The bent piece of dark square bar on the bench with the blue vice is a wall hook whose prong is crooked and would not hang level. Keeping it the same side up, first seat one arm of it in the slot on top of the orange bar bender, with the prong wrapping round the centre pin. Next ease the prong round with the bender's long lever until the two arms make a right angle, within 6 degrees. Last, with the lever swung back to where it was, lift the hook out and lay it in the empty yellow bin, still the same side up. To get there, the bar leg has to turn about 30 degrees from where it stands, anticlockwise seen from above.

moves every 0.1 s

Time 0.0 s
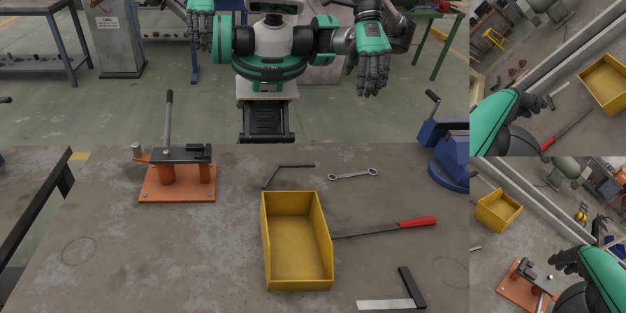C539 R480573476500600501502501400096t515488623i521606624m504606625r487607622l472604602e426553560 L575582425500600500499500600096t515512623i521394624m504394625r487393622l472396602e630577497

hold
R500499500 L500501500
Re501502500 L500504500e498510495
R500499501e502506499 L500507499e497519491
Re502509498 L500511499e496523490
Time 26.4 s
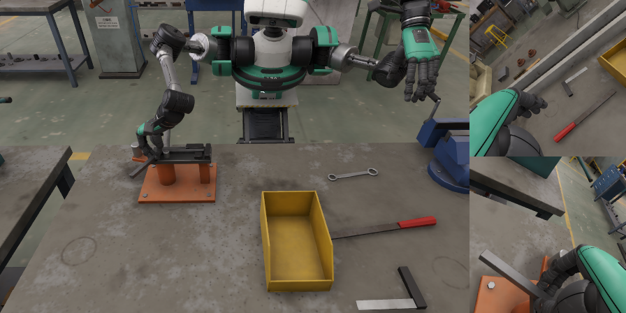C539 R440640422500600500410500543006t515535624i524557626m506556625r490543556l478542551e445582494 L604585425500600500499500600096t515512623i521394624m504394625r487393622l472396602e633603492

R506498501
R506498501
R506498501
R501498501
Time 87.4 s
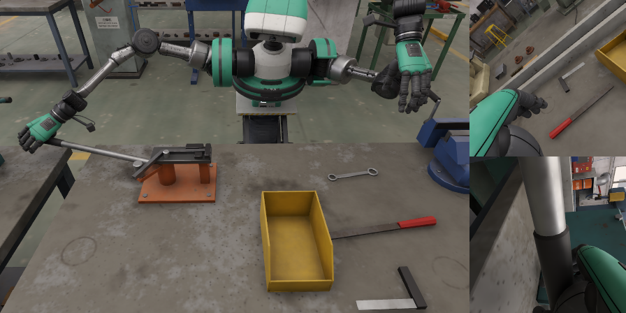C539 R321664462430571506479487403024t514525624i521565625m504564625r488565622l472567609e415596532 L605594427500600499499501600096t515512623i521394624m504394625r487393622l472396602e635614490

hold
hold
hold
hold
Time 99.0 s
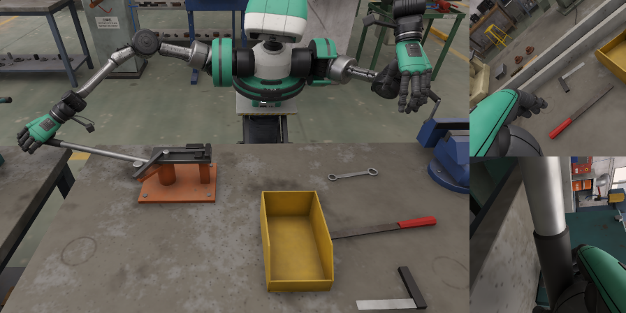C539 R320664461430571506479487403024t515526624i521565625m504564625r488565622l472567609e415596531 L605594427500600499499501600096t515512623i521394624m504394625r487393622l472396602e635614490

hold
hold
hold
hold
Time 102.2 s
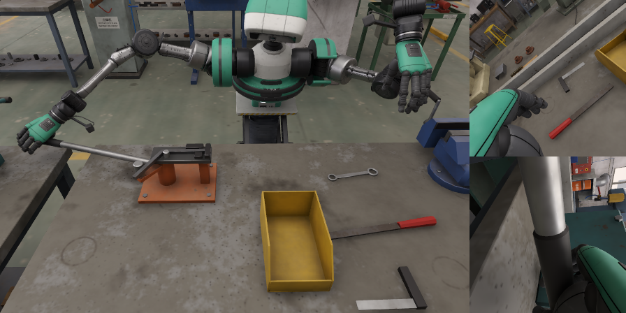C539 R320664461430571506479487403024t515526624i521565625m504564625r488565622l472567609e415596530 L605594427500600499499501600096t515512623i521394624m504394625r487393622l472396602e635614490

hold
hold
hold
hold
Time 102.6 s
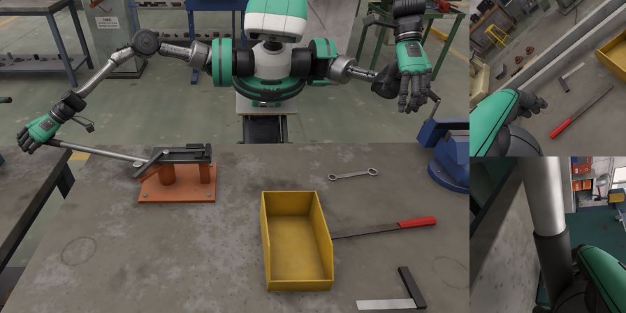C539 R320664461430571506479487403024t515526624i521565625m504564625r488565622l472567609e415596530 L605594427500600499499501600096t515512623i521394624m504394625r487393622l472396602e635614490

R503499483
hold
hold
hold
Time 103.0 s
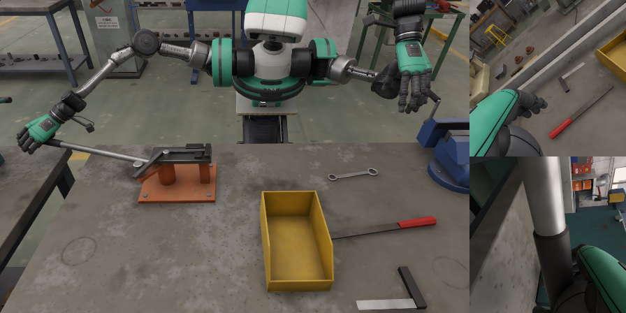C539 R320664461430571506479487403024t515526624i521565625m504564625r488565622l472567609e415596530 L605594427500600499499501600096t515512623i521394624m504394625r487393622l472396602e635614490

hold
hold
hold
hold
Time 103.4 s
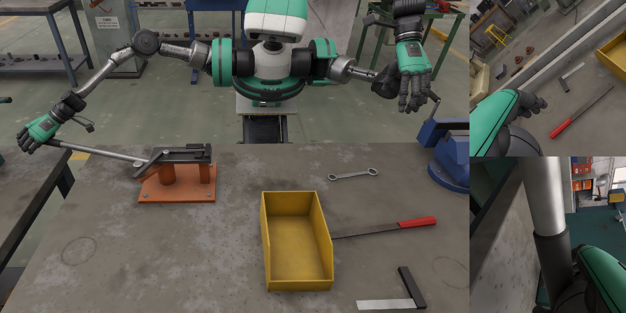C539 R320664461430571506479487403024t515526624i521565625m504564625r488565622l472567609e415596530 L605594427500600499499501600096t515512623i521394624m504394625r487393622l472396602e635614490

hold
R503499483502503502500
hold
R503499483502504501500
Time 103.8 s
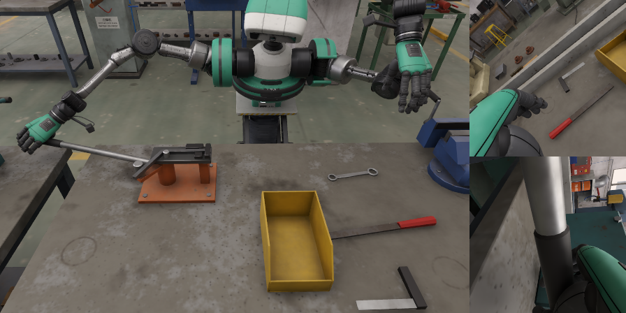C539 R320664460429571505480486403024t515526624i521565625m504564625r488565622l472567609e414597532 L605594427500600499499501600096t515512623i521394624m504394625r487393622l472396602e635614490

hold
hold
hold
hold
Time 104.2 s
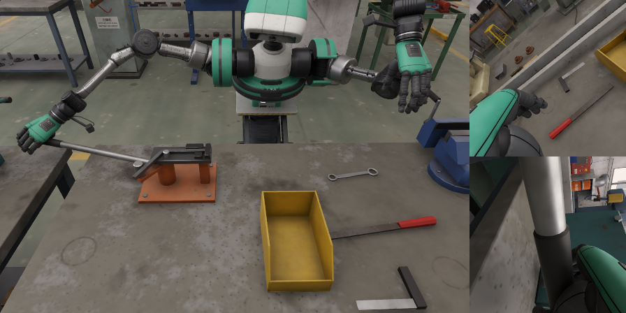C539 R320664460430571505479487403024t515526624i521565625m504564625r488565622l472567609e414597531 L605594427500600499499501600096t515512623i521394624m504394625r487393622l472396602e635614490

hold
hold
hold
hold
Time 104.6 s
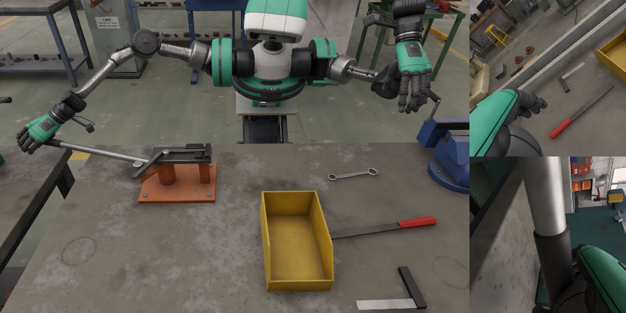C539 R320664460430571505479487403024t515526624i521565625m504564625r488565622l472567609e414597531 L605594427500600499499501600096t515512623i521394624m504394625r487393622l472396602e635614490

hold
hold
hold
hold
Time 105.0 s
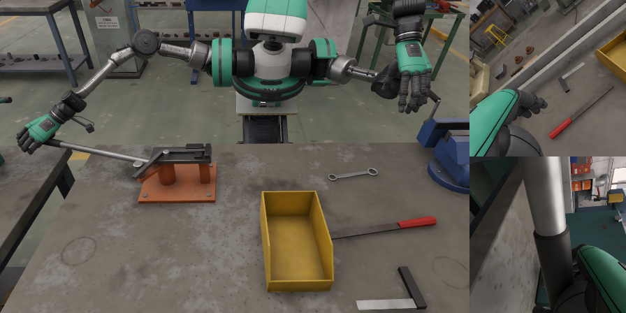C539 R320664460430571505479487403024t515526624i521565625m504564625r488565622l472567609e414596531 L605594427500600499499501600096t515512623i521394624m504394625r487393622l472396602e635614490

hold
hold
hold
hold
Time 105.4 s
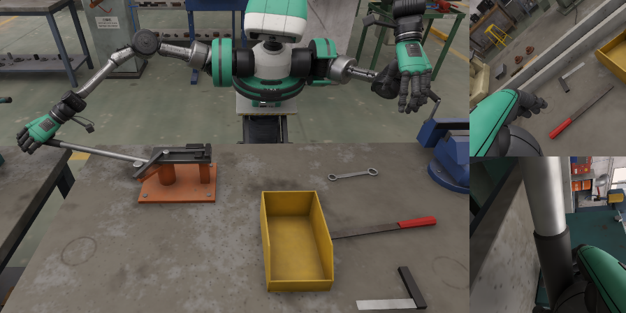C539 R320664460430571505479487403024t515526624i521565625m504564625r488565622l472567609e414596531 L605594427500600499499501600096t515512623i521394624m504394625r487393622l472396602e635614490

hold
hold
hold
hold
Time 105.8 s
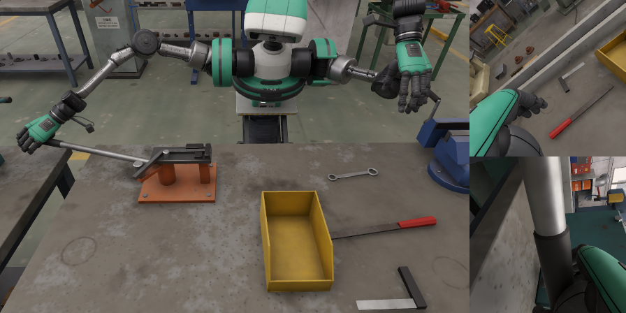C539 R320664460430571505479487403023t515526624i521565625m504564625r488565622l472567609e414596531 L605594427500600499499501600096t515512623i521394624m504394625r487393622l472396602e635614490

hold
hold
hold
hold
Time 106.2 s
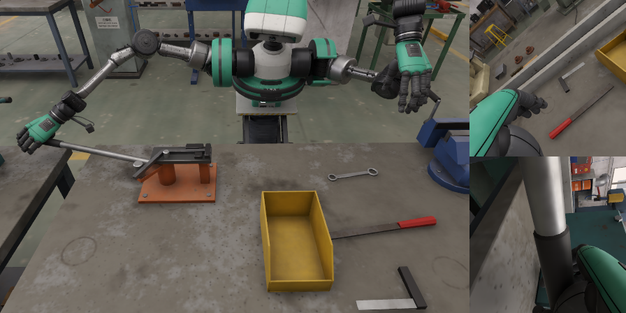C539 R320664460430571505479487403023t515526624i521565625m504564625r488565622l472567609e414596531 L605594427500600499499501600096t515512623i521394624m504394625r487393622l472396602e635614490

hold
Rt504527493
hold
hold
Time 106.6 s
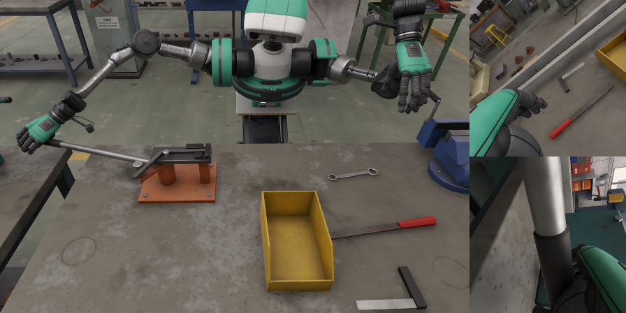C539 R320664460430571505479487403023t515526624i521565625m504564625r488565622l472567609e415596531 L605594427500600499499501600096t515512623i521394624m504394625r487393622l472396602e635614490

hold
hold
hold
R503499483502503501500
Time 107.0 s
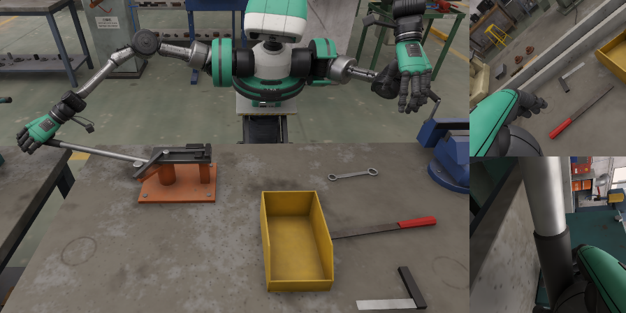C539 R320664460430571505479487403023t515526624i521565625m504564625r488565622l472567609e415596531 L605594427500600499499501600096t515512623i521394624m504394625r487393622l472396602e635614490

hold
hold
Rt504527493
hold
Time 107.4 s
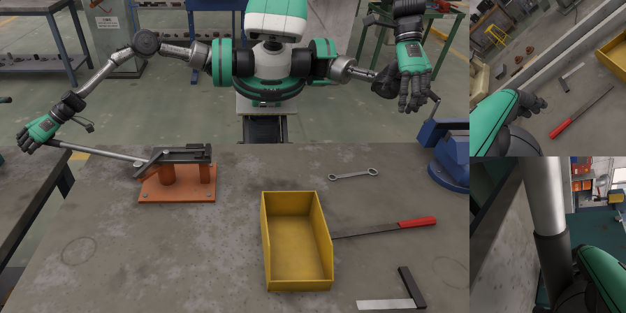C539 R320664460430571505479487403023t515526624i521565625m504564625r488565622l472567609e415596530 L605594427500600499499501600096t515512623i521394624m504394625r487393622l472396602e635614490

hold
hold
hold
hold
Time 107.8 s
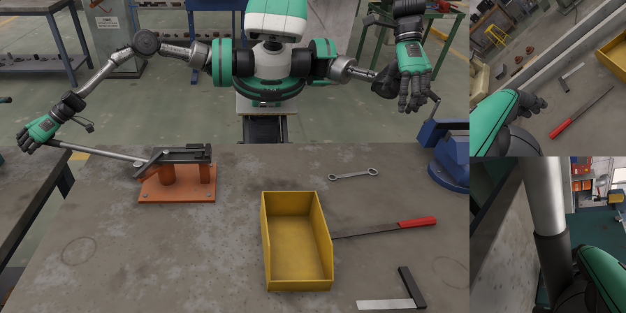C539 R320664460430571505479487403023t515526624i521565625m504564625r488565622l472567609e415596530 L605594427500600499499501600096t515512623i521394624m504394625r487393622l472396602e635614490

hold
hold
hold
hold
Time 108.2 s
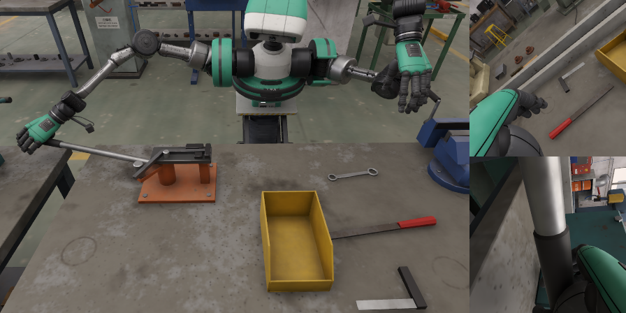C539 R320664460430571505479487403023t515526624i521565625m504564625r488565622l472567609e415596530 L605594427500600499499501600096t515512623i521394624m504394625r487393622l472396602e635614490

hold
hold
R503499483
hold
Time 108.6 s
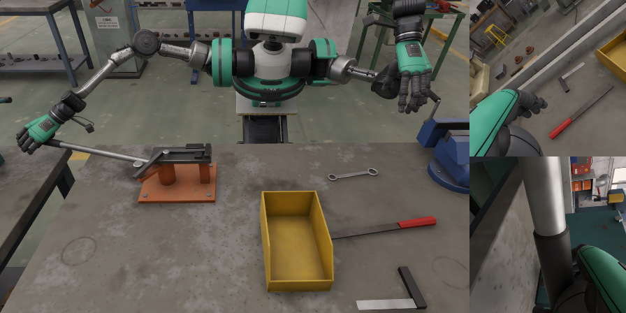C539 R320664460430571505479487403023t515526624i521565625m504564625r488565622l472567609e415596530 L605594427500600499499501600096t515512623i521394624m504394625r487393622l472396602e635614490

hold
hold
Rt504527493
hold
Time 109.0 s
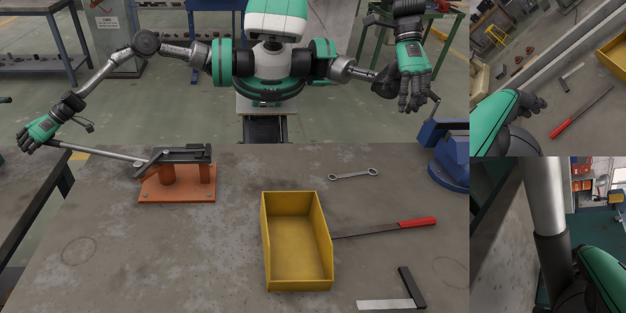C539 R320664460430571505479487403023t515526624i521565625m504564625r488565622l472567609e415596530 L605594427500600499499501600096t515512623i521394624m504394625r487393622l472396602e635614490

hold
hold
hold
R503499483
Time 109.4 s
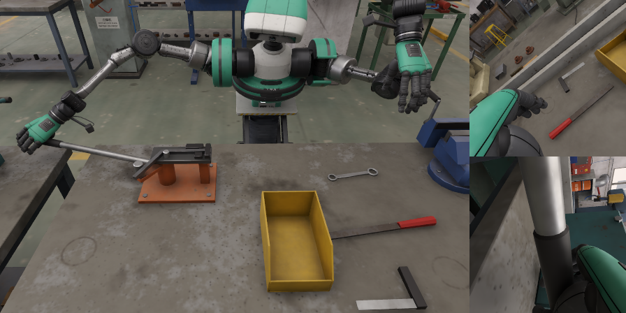C539 R320664460430571505479487403023t515526624i521565625m504564625r488565622l472567609e415596530 L605594427500600499499501600096t515512623i521394624m504394625r487393622l472396602e635614490

hold
hold
hold
hold
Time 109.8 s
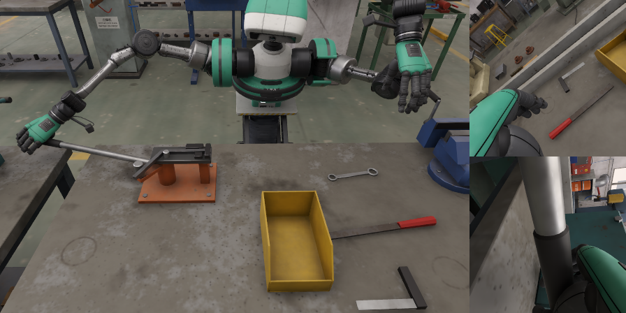C539 R320664460430571505479487403023t515526624i521565625m504564625r488565622l472567609e415596530 L605594427500600499499501600096t515512623i521394624m504394625r487393622l472396602e635614490

hold
hold
R503499483
hold
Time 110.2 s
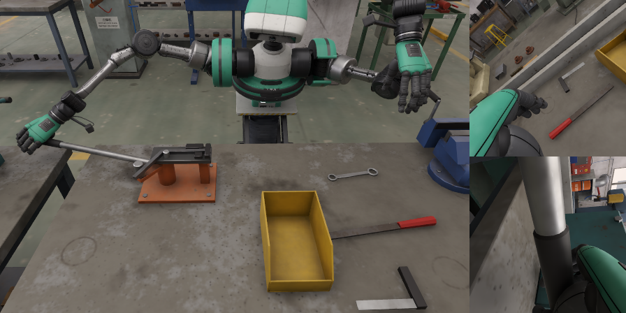C539 R320664460430571505479487403023t515526624i521565625m504564625r488565622l472567609e415596530 L605594427500600499499501600096t515512623i521394624m504394625r487393622l472396602e635614490

hold
hold
hold
hold
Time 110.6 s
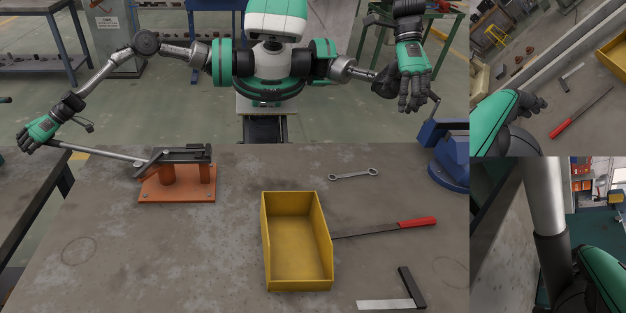C539 R320664460430571505479487403023t515526624i521565625m504564625r488565622l472567609e415596530 L605594427500600499499501600096t515512623i521394624m504394625r487393622l472396602e635614490

hold
hold
R503499483
hold
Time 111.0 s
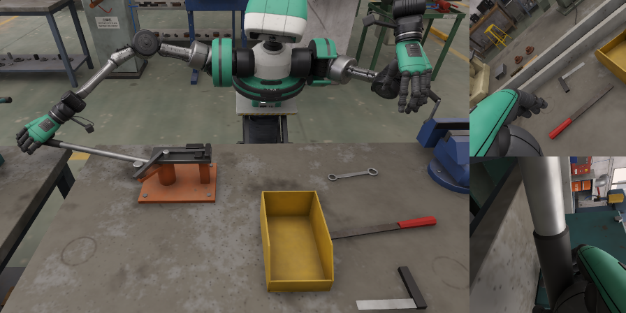C539 R320664460430571505479487403023t515526624i521565625m504564625r488565622l472567609e415596530 L605594427500600499499501600096t515512623i521394624m504394625r487393622l472396602e635614490

hold
hold
hold
hold
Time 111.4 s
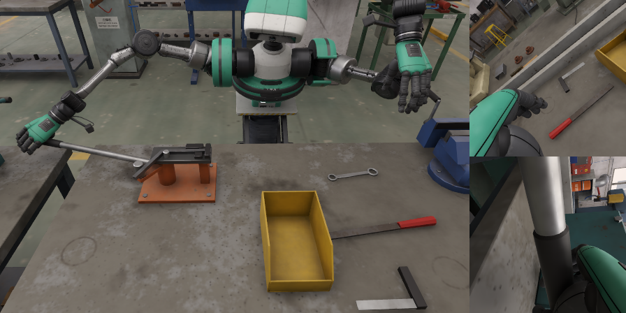C539 R320664460430571505479487403023t515526624i521565625m504564625r488565622l472567609e415596530 L605594427500600499499501600096t515512623i521394624m504394625r487393622l472396602e635614490

hold
hold
hold
R503499483
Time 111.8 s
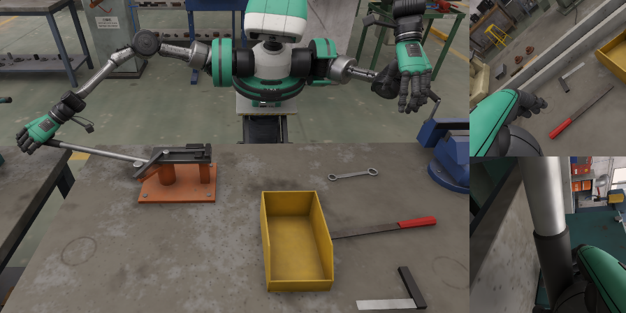C539 R320664460430571505479487403023t515526624i521565625m504564625r488565622l472567609e415596530 L605594427500600499499501600096t515512623i521394624m504394625r487393622l472396602e635614490

hold
hold
hold
hold
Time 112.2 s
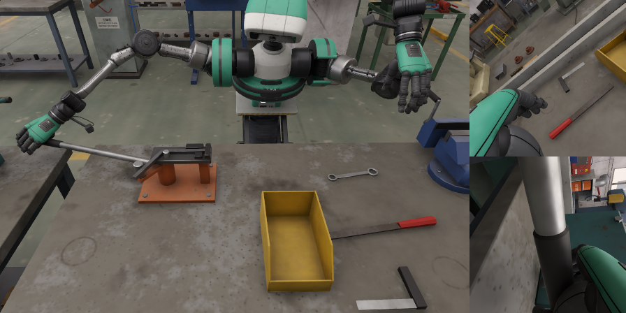C539 R320664460430571505479487403023t515526624i521565625m504564625r488565622l472567609e415596530 L605594427500600499499501600096t515512623i521394624m504394625r487393622l472396602e635614490

hold
hold
hold
hold
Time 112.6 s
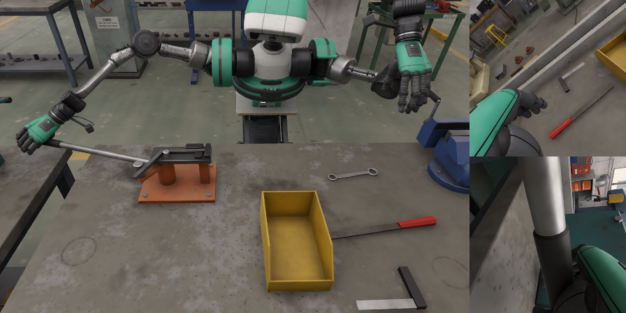C539 R320664460430571505479487403023t515526624i521565625m504564625r488565622l472567609e415596530 L605594427500600499499501600096t515512623i521394624m504394625r487393622l472396602e635614490

R503499483
hold
hold
hold
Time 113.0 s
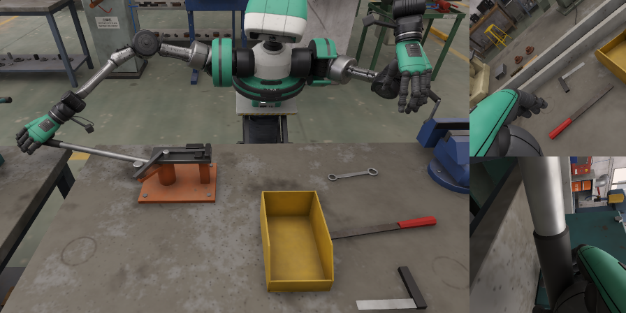C539 R320664460430571505480487403023t515526624i521565625m504564625r488565622l472567609e415596530 L605594427500600499499501600096t515512623i521394624m504394625r487393622l472396602e635614490

hold
hold
R503499482
hold
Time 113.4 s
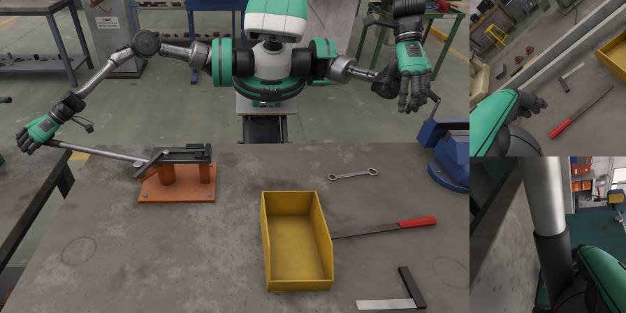C539 R320664460430571505479487403023t515526624i521565625m504564625r488565622l472567609e415596529 L605594427500600499499501600096t515512623i521394624m504394625r487393622l472396602e635614490

hold
hold
hold
hold
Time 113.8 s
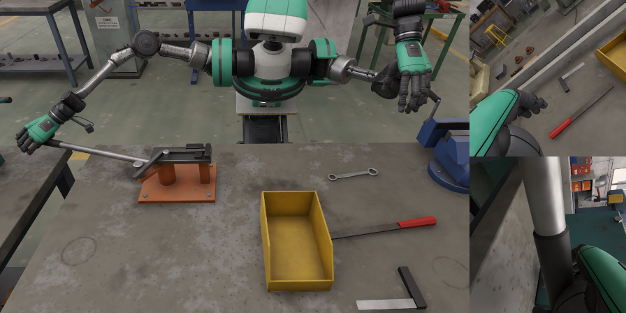C539 R320664460430571505480487403023t515526624i521565625m504564625r488565622l472567609e415596529 L605594427500600499499501600096t515512623i521394624m504394625r487393622l472396602e635614490

hold
hold
R503499483502503501500
hold
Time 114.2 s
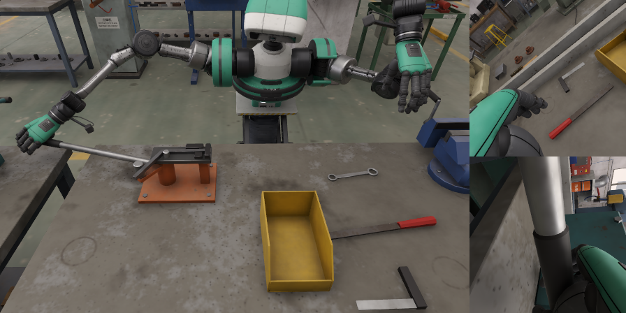C539 R320664460430571504480486403023t515526624i521565625m504564625r488565622l472567609e415596530 L605594427500600499499501600096t515512623i521394624m504394625r487393622l472396602e635614490

hold
hold
hold
R503499483
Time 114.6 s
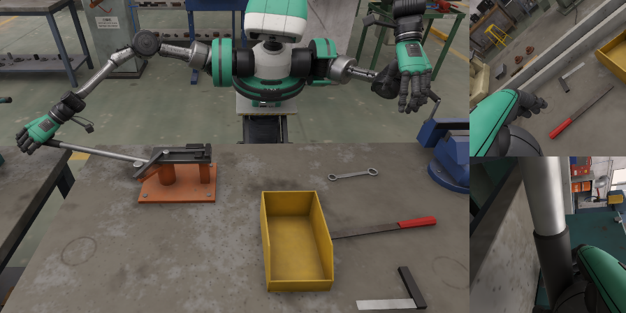C539 R320664460430571504480486403023t515526624i521565625m504564625r488565622l472567609e415596530 L605594427500600499499501600096t515512623i521394624m504394625r487393622l472396602e635614490

Rt503527493
hold
hold
hold
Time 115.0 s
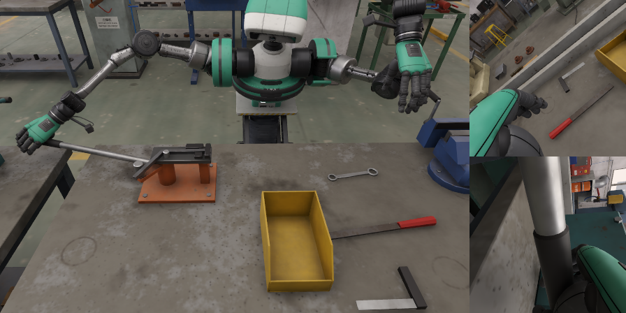C539 R320664460430571505480486403023t515526624i521565625m504564625r488565622l472567609e415596530 L605594427500600499499501600096t515512623i521394624m504394625r487393622l472396602e635614490

hold
R503499482
hold
hold
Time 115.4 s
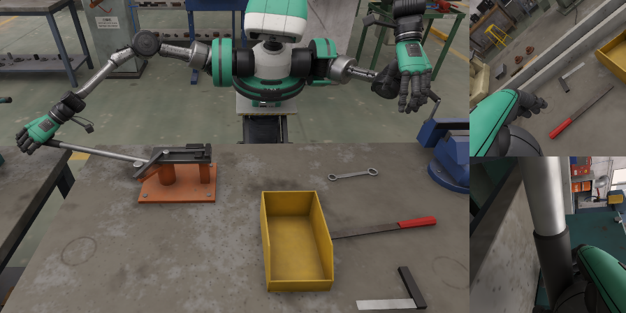C539 R320664460430571504480486403023t515526624i521565625m504564625r488565622l472567609e415597529 L605594427500600499499501600096t515512623i521394624m504394625r487393622l472396602e635614490

hold
hold
hold
hold
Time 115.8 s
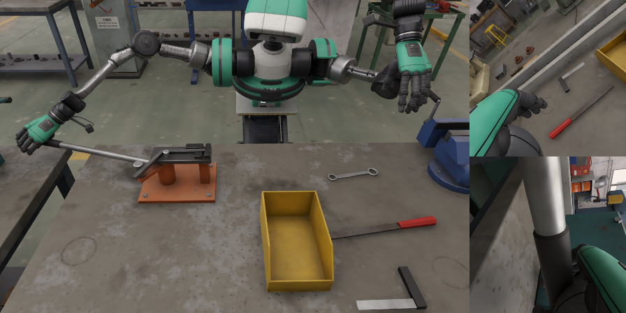C539 R320664459430571504480486403023t515526624i521565625m504564625r488565622l472567609e415597529 L605594427500600499499501600096t515512623i521394624m504394625r487393622l472396602e635614490

hold
hold
hold
hold
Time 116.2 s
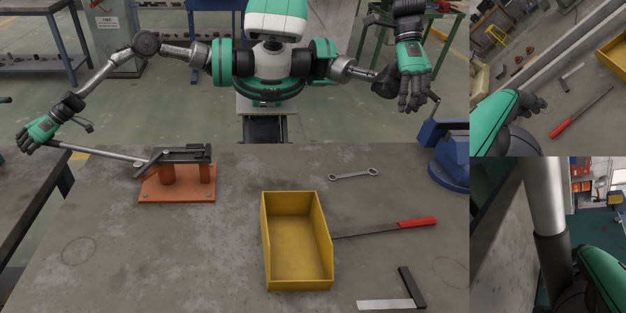C539 R320664459430571504480486403023t515526624i521565625m504564625r488565622l472567609e415597529 L605594427500600499499501600096t515512623i521394624m504394625r487393622l472396602e635614490

hold
hold
hold
hold
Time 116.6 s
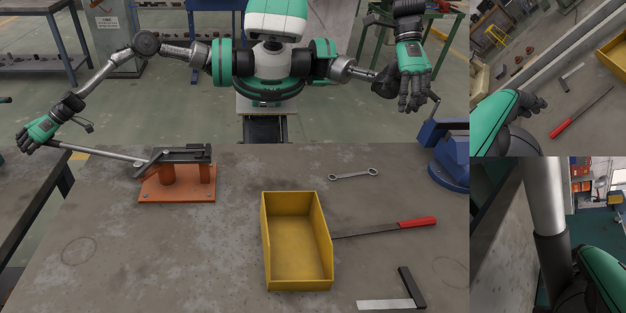C539 R320664459430571504480486403023t515526624i521565625m504564625r488565622l472567609e415597529 L605594427500600499499501600096t515512623i521394624m504394625r487393622l472396602e635614490

hold
hold
hold
hold
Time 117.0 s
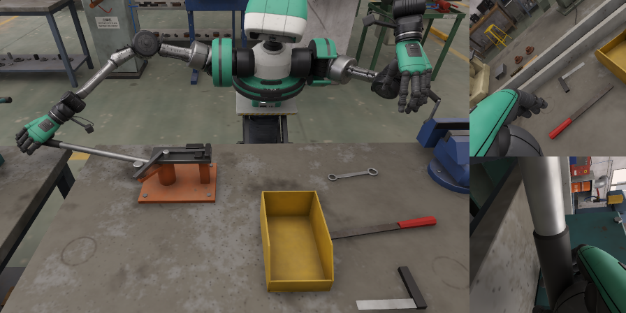C539 R320664459430571504480486403023t515526624i521565625m504564625r488565622l472567609e415597529 L605594427500600499499501600096t515512623i521394624m504394625r487393622l472396602e635614490

hold
hold
hold
hold
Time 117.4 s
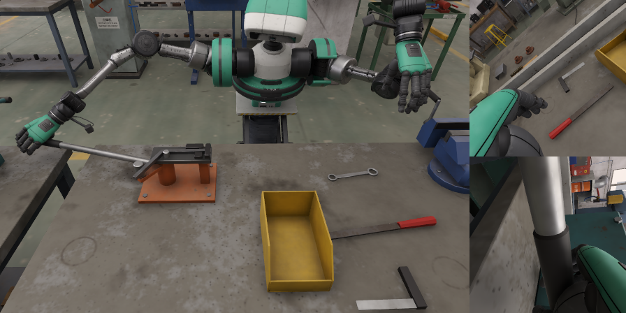C539 R320664459430571504480486403023t515526624i521565625m504564625r488565622l472567609e415597529 L605594427500600499499501600096t515512623i521394624m504394625r487393622l472396602e635614490

hold
hold
hold
hold
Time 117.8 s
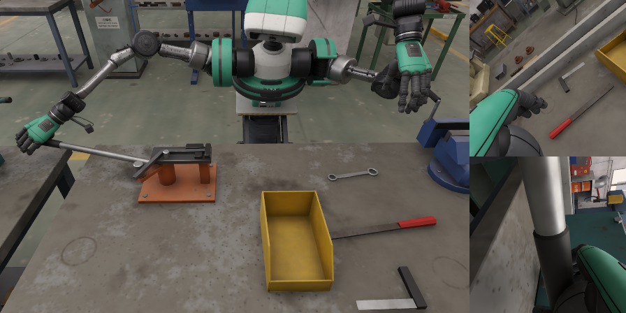C539 R320664459430571504480486403023t515526624i521565625m504564625r488565622l472567609e415597529 L605594427500600499499501600096t515512623i521394624m504394625r487393622l472396602e635614490

hold
hold
hold
hold
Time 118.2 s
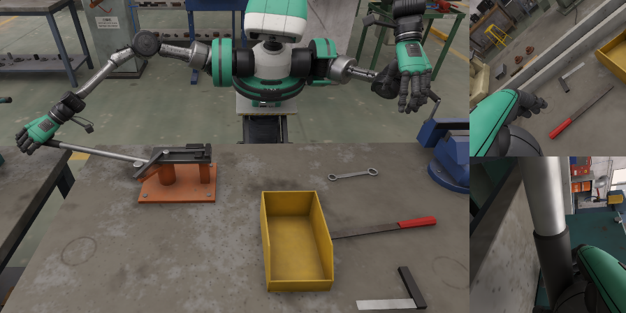C539 R320664459430571504480486403023t515526624i521565625m504564625r488565622l472567609e415596529 L605594427500600499499501600096t515512623i521394624m504394625r487393622l472396602e635614490

hold
hold
hold
hold
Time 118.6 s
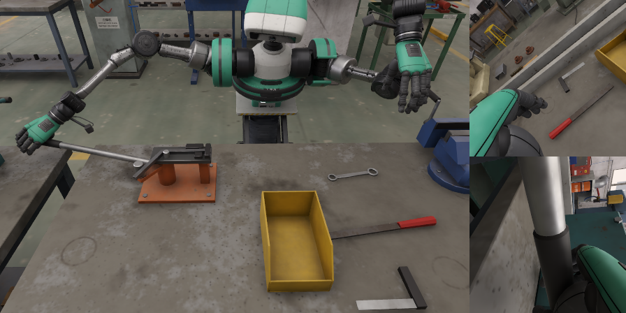C539 R320664459430571504480486403023t515526624i521565625m504564625r488565622l472567609e415596529 L605594427500600499499501600096t515512623i521394624m504394625r487393622l472396602e635614490

hold
hold
hold
hold
